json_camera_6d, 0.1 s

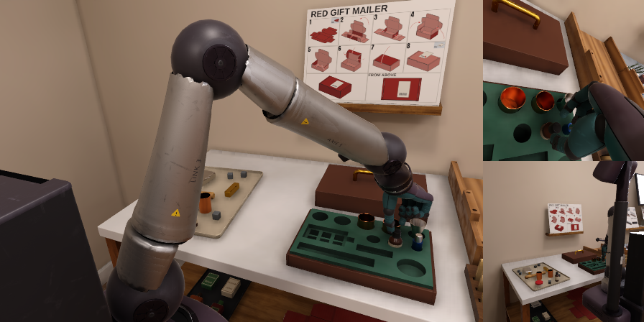R 351 141 709, 6 92 39, 83 -27 49, 15, tips 15 25 124, 15 68 125, 6 43 74, -10 41 66, -22 39 59. Base. Camera 521, -7 -92 -39
{"arm": {"position": [0.351, 0.141, 0.709], "rotation": [-0.552, -0.296, 0.780, 0.832, -0.266, 0.487], "gripper": 0.015, "thumb": [0.015, 0.025, 0.124], "index": [0.015, 0.068, 0.125], "middle": [0.006, 0.043, 0.074], "ring": [-0.010, 0.041, 0.066], "little": [-0.022, 0.039, 0.059]}, "base": [0.000, 0.000, 0.000]}

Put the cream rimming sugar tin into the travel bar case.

{"arm": {"position": [0.315, 0.110, 0.709], "rotation": [-0.552, -0.295, 0.780, 0.832, -0.266, 0.488], "gripper": 0.040, "thumb": [0.015, 0.006, 0.124], "index": [0.015, 0.086, 0.125], "middle": [0.006, 0.043, 0.074], "ring": [-0.010, 0.040, 0.066], "little": [-0.021, 0.039, 0.059]}, "base": [0.000, 0.000, 0.000]}
